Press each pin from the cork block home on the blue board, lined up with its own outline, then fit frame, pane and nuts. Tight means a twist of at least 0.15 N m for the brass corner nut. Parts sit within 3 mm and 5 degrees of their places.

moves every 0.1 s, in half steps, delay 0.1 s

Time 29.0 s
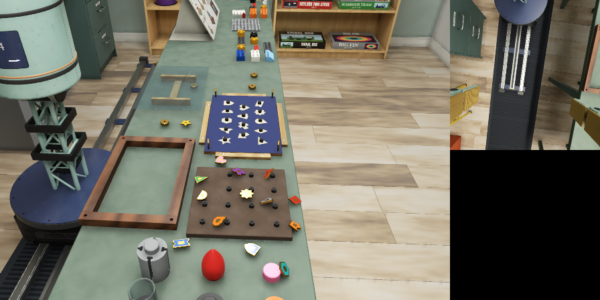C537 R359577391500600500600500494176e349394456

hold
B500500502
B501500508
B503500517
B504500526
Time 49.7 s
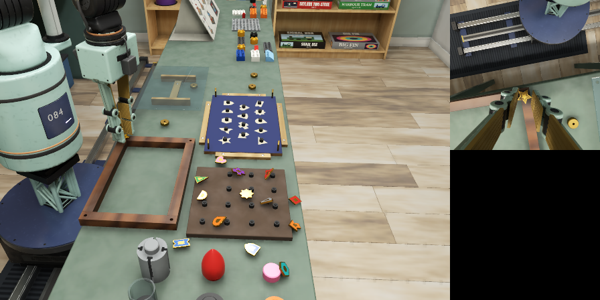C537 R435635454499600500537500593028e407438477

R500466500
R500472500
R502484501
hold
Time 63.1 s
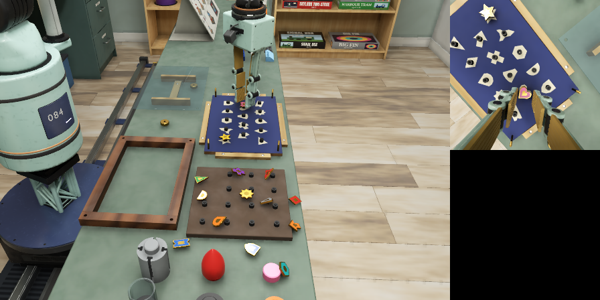C537 R517634498499600500437500578033e447455510

R481454430500546500493
R475472408500562500500
R474490403500568500500
R474500405499570502500
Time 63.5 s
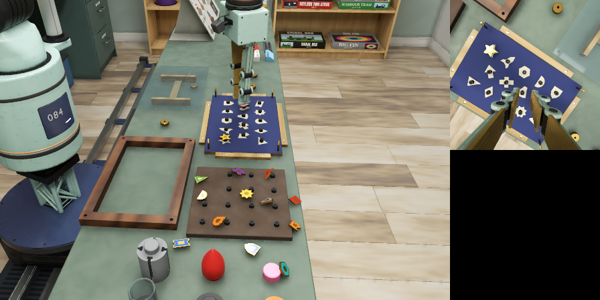C537 R512627480500600501475499597026e440451500

R475502412497570501500
R477502417495570502500
R476500419495570502500
R478500420497570501500
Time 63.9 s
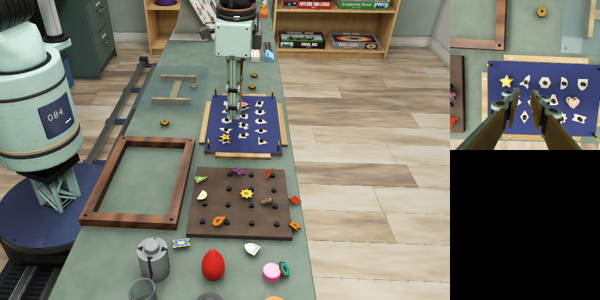C537 R507627462499600500528500596026e437452490

R478500420497568501500
R479502423496568500500
R479500423496570500500
R478500422496570500500
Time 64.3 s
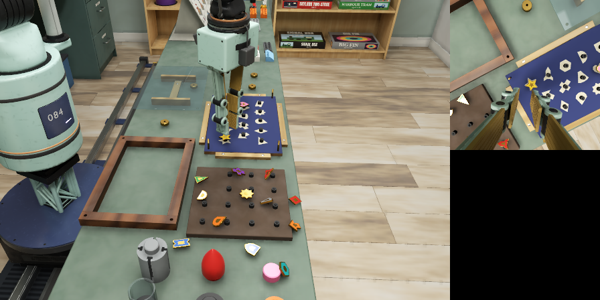C537 R502627444500600500574500568026e434453480

R478500422496570500500
R476502419496568500500
R476500415496568500500
R476500410498570499500
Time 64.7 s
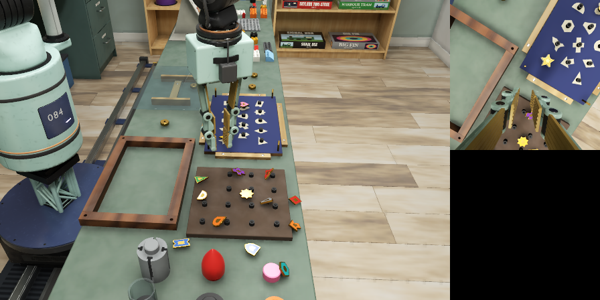C537 R497627426499600500598501521026e431455470

R475500406496570499500
R474502403496564500500
R476502410496554500500
R480506432496536500500
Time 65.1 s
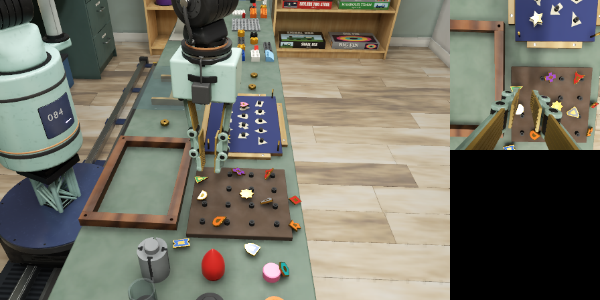C537 R492627406499600500596501472026e428459458

R489508459497518501500
R496508483497506501500
hold
hold
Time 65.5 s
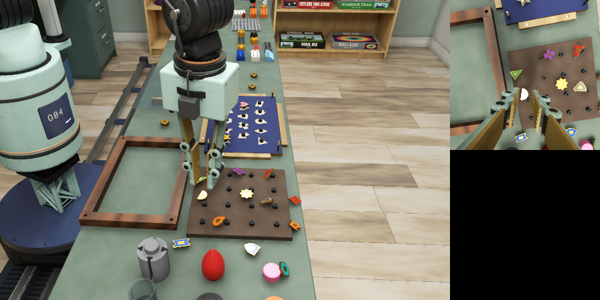C537 R490629400499600499593501464026e428460455

hold
R499514502498500499500
R499528502
R502536501497500501500
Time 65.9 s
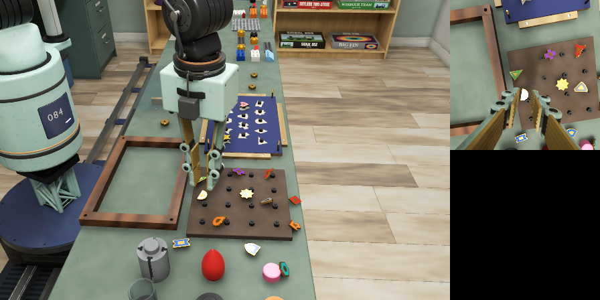C537 R490632400499600498593500464026e429461454

R500532500
R500524500
R500518500
R500510500
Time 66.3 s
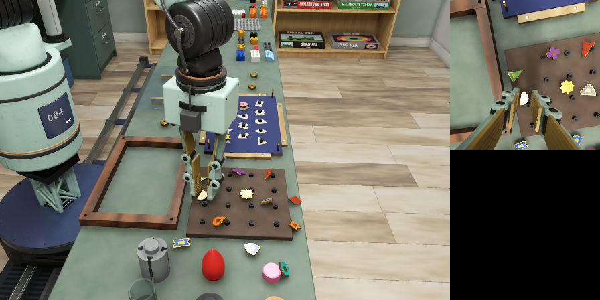C537 R490637400499600497593500464026e431465453

hold
hold
R500500500500500500474
hold
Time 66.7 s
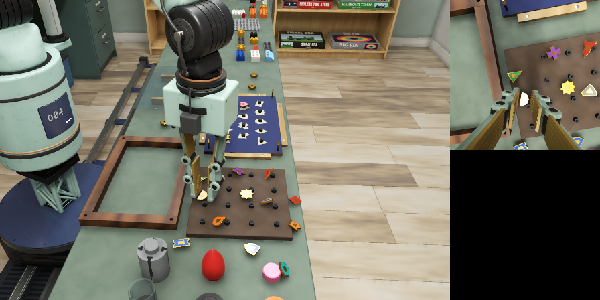C537 R490638400499600497593500464026e431465453

hold
hold
hold
hold
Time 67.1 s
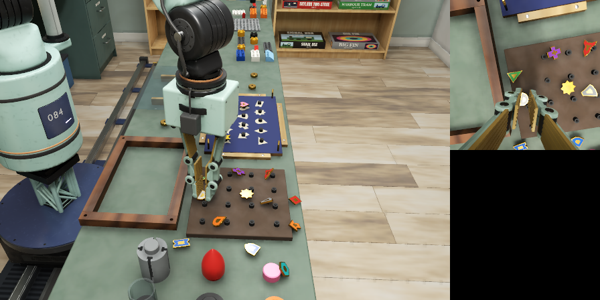C537 R490638400499600497593500464015e431465453

R500496500
R500490500
R499478502
R501468503
